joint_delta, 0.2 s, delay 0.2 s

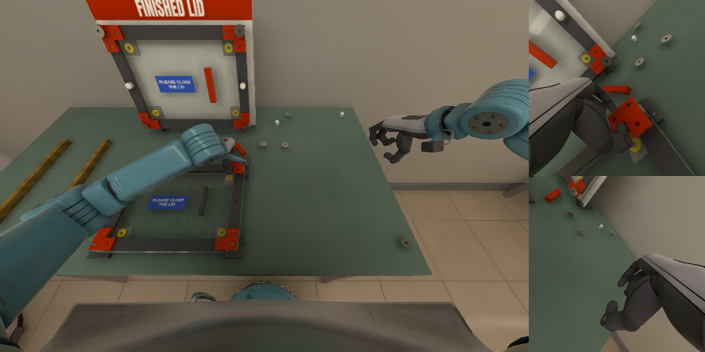R joints 62 74 -51 120 67 -63 26, 493 -317 140, 0 0 -100, 95 31 0, 19, tips 17 24 106, 17 71 108, 6 44 74. L joints 57 29 -61 111 23 -89 63, 526 109 45, 1 0 -100, -100 0 -1, 15, tips 18 -26 107, 17 -66 108, 6 -45 63. Torso joints 257. Base. Head 0 55. Camera 161 0 500, 57 0 -82, 0 -100 0

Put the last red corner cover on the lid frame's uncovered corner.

R500500500500500500500501t500500500i500501500m500500500 L494506504501504516497485t500492496i502509496m500500500 B500500500 E501500
